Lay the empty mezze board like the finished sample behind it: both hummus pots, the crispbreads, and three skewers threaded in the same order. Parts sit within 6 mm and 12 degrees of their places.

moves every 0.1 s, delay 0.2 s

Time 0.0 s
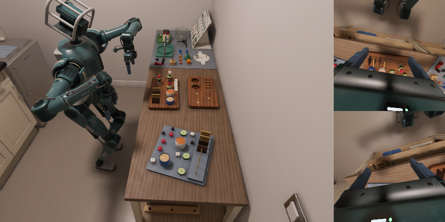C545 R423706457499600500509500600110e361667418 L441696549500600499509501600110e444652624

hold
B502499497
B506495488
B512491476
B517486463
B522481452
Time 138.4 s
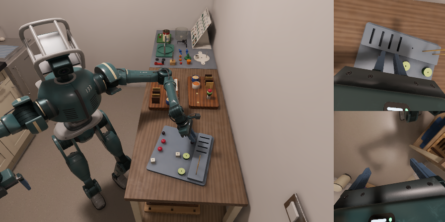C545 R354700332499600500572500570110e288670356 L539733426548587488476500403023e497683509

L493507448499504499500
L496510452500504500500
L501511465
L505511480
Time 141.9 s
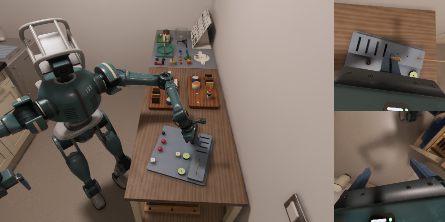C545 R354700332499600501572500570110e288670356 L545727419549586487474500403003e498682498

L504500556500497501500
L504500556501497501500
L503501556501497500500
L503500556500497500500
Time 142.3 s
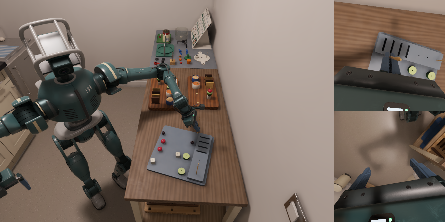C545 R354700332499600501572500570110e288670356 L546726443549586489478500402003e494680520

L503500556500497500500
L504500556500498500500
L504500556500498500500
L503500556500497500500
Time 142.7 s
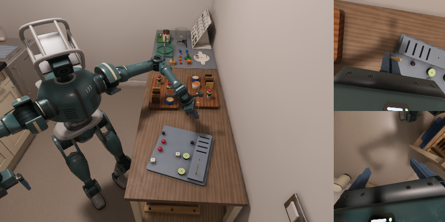C545 R354700332499600501572500570110e288670356 L547726465550586491482500402003e484677539

L503501556500497500500
L503501556500497501500e472494525
L504500556500497501500e473497521
L504500556500497500500
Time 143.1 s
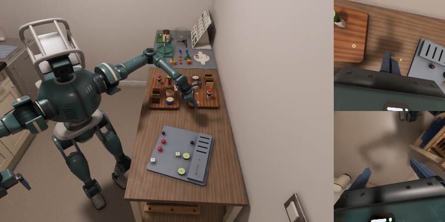C545 R354700332499600501572500570110e288670356 L549727493550586493486500401003e472672553

L503502557501497500500
L503503556501497500500
L503505556500497500500
L504508554500497500500
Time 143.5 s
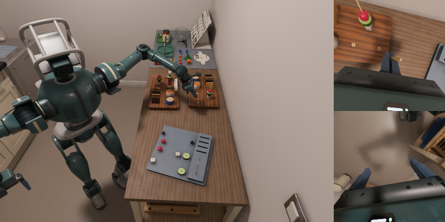C545 R354700332499600501572500570110e288670356 L550727517550587495491500400003e461670561

L504511552500497500500e488503506
L503515540
L501518526
L500516512501499500500
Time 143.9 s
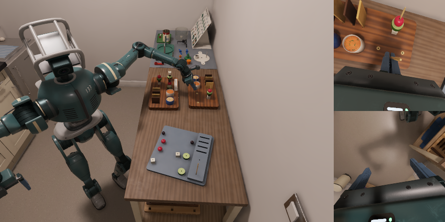C545 R354700332499600501572500570110e288670356 L552729538550587497495500400003e454669564

L500511504
L500506500
hold
hold
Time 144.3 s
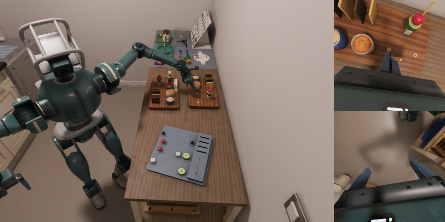C545 R354700332499600500572500570110e288670356 L552736548550587499496500400003e454670564

hold
L506500499
L512500499
L515501499
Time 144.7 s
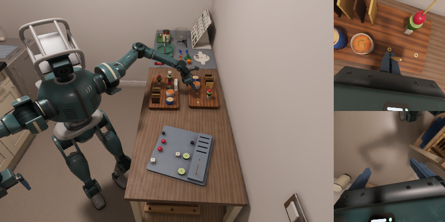C545 R354700332499600500572500570110e288670356 L552737548550587499496501400003e454670564

L513502499
L508504500
L504505500
L501505500
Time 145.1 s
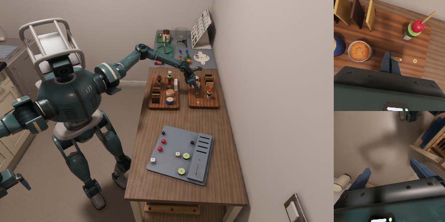C545 R354700332499600500572500570110e288670356 L557738548550587499496501400003e459671562

L500505500
hold
hold
hold
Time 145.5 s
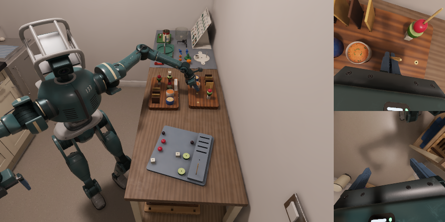C545 R354700332499600500572500570110e288670356 L558740548550587499496501400003e460671561

L500505500
L500510500
L500511500
L500508500
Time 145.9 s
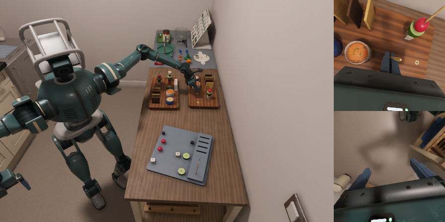C545 R354700332499600500572500570110e288670356 L558742548550587499496501400003e460671561

hold
L500501500
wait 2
L500500500500500500519
hold
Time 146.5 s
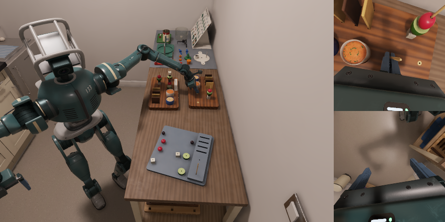C545 R354700332499600500572500570110e288670356 L558744548550587499496501400003e461671560

hold
hold
hold
hold
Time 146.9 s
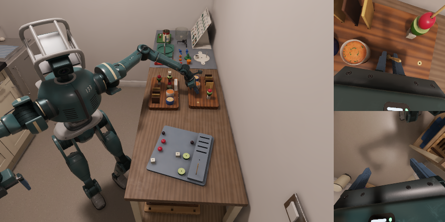C545 R354700332499600500572500570110e288670356 L558744548550587499496501400021e461671561

L495497500
L487491500
L478486497e477496512
L471485490
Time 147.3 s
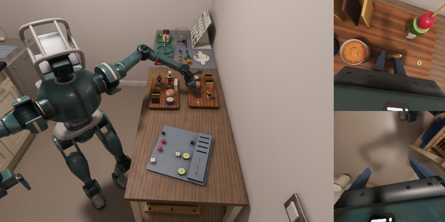C545 R354700332499600500572500570110e288670356 L558744548550587499496501400022e460671561

L469488478499501500500
L470491464
L474494454500501500530e494497502
L480496450500502500500
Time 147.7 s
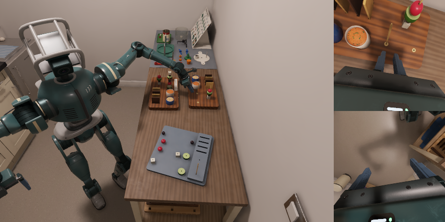C545 R354700332499600500572500570110e288669356 L546738543550586498496500400022e450668566

L487498447
L492500446500502501500
L494501445
L496501445500501500500
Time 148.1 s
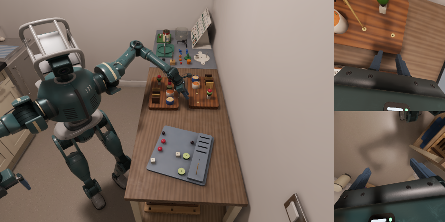C545 R354700332499600500572500570110e288669356 L537736522551586497494500400041e451667565

L496500445500502500500
L496500444
L496500446500502500500
L497500445
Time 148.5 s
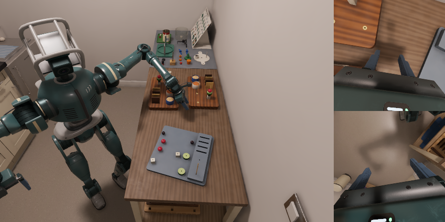C545 R354700332499600500572500570110e288669356 L535736498550587496491500400052e464670558

L497500445500501500500
L497500445500502500500
L496500445
L496500446499502500500
